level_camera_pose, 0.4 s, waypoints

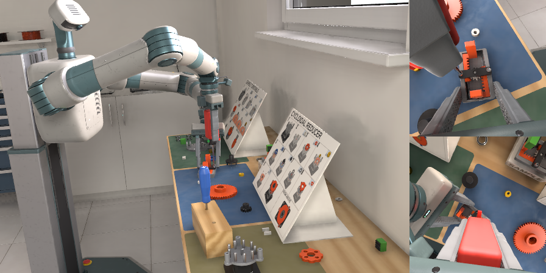R -1 460 1600, 0 100 0, 41 0 -91, 42. L -25 588 1641, -6 88 -47, -99 0 12, 63. Base. Camera 606, -2 28 96, 100 6 0
R500615650500600500541500409042 L494647660494588453401500512063 B500500500

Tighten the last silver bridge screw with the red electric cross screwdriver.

R500616650500600500540500409020 L494647660495588453401501511055
